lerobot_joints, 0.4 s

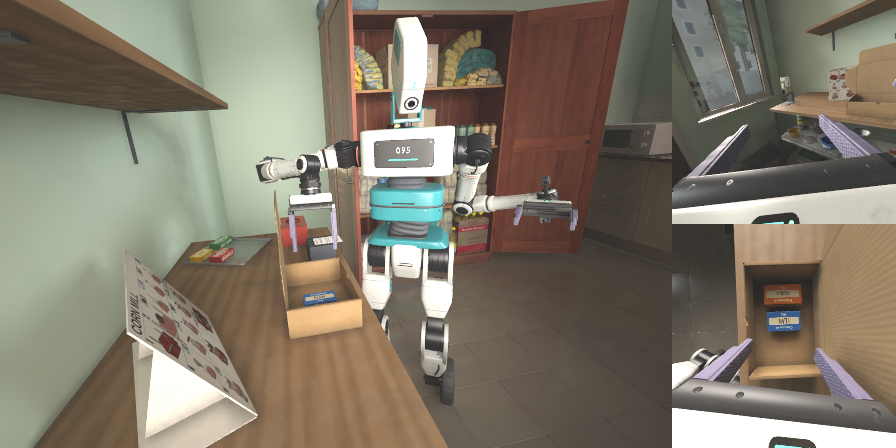R joints 71 65 -69 127 -103 86 41, 418 -239 946, 24 10 -97, 33 -94 -2, 115. L joints -40 -6 78 123 123 -82 102, 216 423 992, 95 -29 -7, -29 -96 -3, 128. Torso joints 374. Base. Camera 1228 134 1296, -90 -33 -30, -33 94 -6
{"right_j1.pos": 70.7, "right_j2.pos": 64.9, "right_j3.pos": -68.7, "right_j4.pos": 127.2, "right_j5.pos": -103.3, "right_j6.pos": 86.0, "right_j7.pos": 40.9, "right_grip.pos": 89, "left_j1.pos": -40.4, "left_j2.pos": -6.5, "left_j3.pos": 77.6, "left_j4.pos": 122.7, "left_j5.pos": 123.1, "left_j6.pos": -82.1, "left_j7.pos": 101.9, "left_grip.pos": 100, "t1.pos": 374.2, "forward.pos": 0.0, "left.pos": 0.0, "turn_left.pos": 0.0}

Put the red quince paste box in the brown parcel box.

{"right_j1.pos": 73.8, "right_j2.pos": 75.4, "right_j3.pos": -66.2, "right_j4.pos": 136.6, "right_j5.pos": -92.4, "right_j6.pos": 98.8, "right_j7.pos": 61.8, "right_grip.pos": 92, "left_j1.pos": -40.3, "left_j2.pos": -6.7, "left_j3.pos": 77.3, "left_j4.pos": 122.3, "left_j5.pos": 122.8, "left_j6.pos": -82.3, "left_j7.pos": 101.4, "left_grip.pos": 100, "t1.pos": 377.8, "forward.pos": -0.3, "left.pos": 0.1, "turn_left.pos": 0.0}
